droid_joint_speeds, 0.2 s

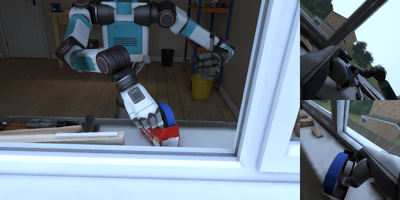R joints 73 -2 -53 53 60 -65 24, 662 153 64, -27 34 -90, 89 44 -10, 28, tips 15 12 122, 15 77 123, 7 33 70, -8 28 64, -17 31 57. L joints -15 59 16 126 75 -10 77, 500 269 202, 45 -89 0, -89 -45 0, 55, tips 15 -13 122, 24 -83 123, 6 -82 123, -9 -31 78, -19 -32 70. Torso joints 312. Camera 1270 138 419, -91 -1 -41, -2 100 2

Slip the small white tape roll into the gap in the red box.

[0.00, 0.00, 0.00, 0.00, 0.00, 0.00, 0.00, 0.85, -0.005, -0.075, 0.010, -0.013, 0.091, 0.012, 0.000, 0.000, 0.000, 0.000, 0.000, 0.000, -0.008, 0.000, -0.004, 0.00, 0.00, 0.00, 0.00, 0.00, 0.00, 0.00, 0.41, 0.000, 0.000, 0.000, 0.000, 0.000, 0.000, 0.000, 0.000, 0.000, 0.000, 0.000, 0.000, 0.000, 0.000, 0.000, 0.000]
